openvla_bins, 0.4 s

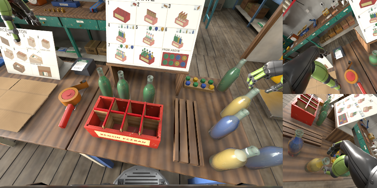R 470 -25 477, 0 62 78, -86 -39 31, 40, tips 15 19 124, 24 74 125, 6 75 125, -10 40 66, -21 40 59. L -386 -219 408, 0 62 78, 1 78 -62, 96, tips 15 12 123, 21 -106 124, 4 -106 125, -13 -107 122, -28 -104 102. Base. Head 0 52. Camera 600, 0 -62 -78

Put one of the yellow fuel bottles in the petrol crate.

128 144 150 128 129 129 70 128 130 128 128 125 128 128 125 128 128 128 128 128 128 128 128 128 128 128 128 128 255 128 128 128 128 128 128 128 128 128 128 128 128 128 128 128 128 128 128 128 128
